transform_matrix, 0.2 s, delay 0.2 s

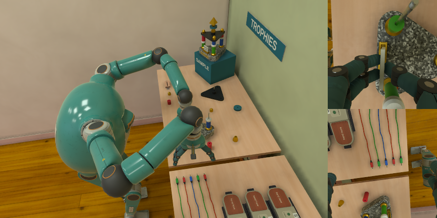R 433 -382 307, 0 1 -100, -99 14 0, 126, tips 0 -75 146, 12 74 147, -12 74 147. L 470 5 122, 0 21 -98, 100 -5 -1, 0, tips 0 9 145, 12 -8 146, -12 -8 146. Base. Camera 334 -902 1056, 2 75 -66, 99 -13 -11
right matrix: -0.141 -0.990 0.003 0.433 -0.990 0.141 0.007 -0.382 -0.008 -0.002 -1.000 0.307; gripper: 0.126; thumb: 0.000 -0.075 0.146; index: 0.012 0.074 0.147; middle: -0.012 0.074 0.147
left matrix: 0.048 0.999 0.003 0.470 0.976 -0.047 0.214 0.005 0.214 -0.007 -0.977 0.122; gripper: 0.000; thumb: 0.000 0.009 0.145; index: 0.012 -0.008 0.146; middle: -0.012 -0.008 0.146
base: 0.000 0.000 0.000

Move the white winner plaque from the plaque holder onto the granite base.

right matrix: -0.141 -0.990 0.003 0.433 -0.990 0.141 0.008 -0.382 -0.008 -0.002 -1.000 0.307
left matrix: 0.048 0.999 0.005 0.470 0.976 -0.047 0.211 0.005 0.211 -0.006 -0.977 0.114; thumb: 0.000 -0.006 0.137; index: 0.012 0.003 0.141; middle: -0.012 0.004 0.141
